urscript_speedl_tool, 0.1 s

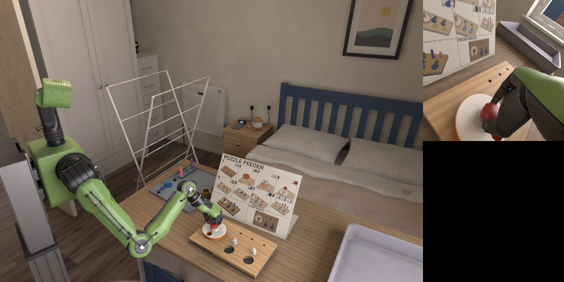R -6 913 1031, 4 100 8, 97 -2 -26, 17, tips 16 25 124, 16 69 125, 6 45 62, -11 43 56. Base. Camera 995, -1 44 90, 100 2 0

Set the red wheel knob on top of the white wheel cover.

speedl(in_tool([0.000, 0.000, 0.000, 0.00, 0.00, 0.00]), a=5)
rq_move(201)
set_thumb([-0.001, -0.014, 0.000])
set_index([-0.001, 0.016, 0.000])
set_middle([0.000, 0.000, 0.000])
set_ring([0.000, 0.000, 0.000])
set_base([0.000, 0.000, 0.00])
